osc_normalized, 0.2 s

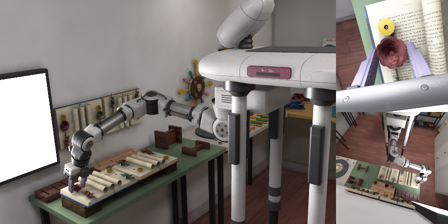R 699 409 95, 34 0 -94, 0 -100 0, 46. Base. Camera -456 1153 723, 64 -73 -25, -76 -65 -5

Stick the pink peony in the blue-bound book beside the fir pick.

[0.000, 0.000, -0.041, 0.000, 0.000, 0.000, 0.22, 0.000, 0.000, 0.000]
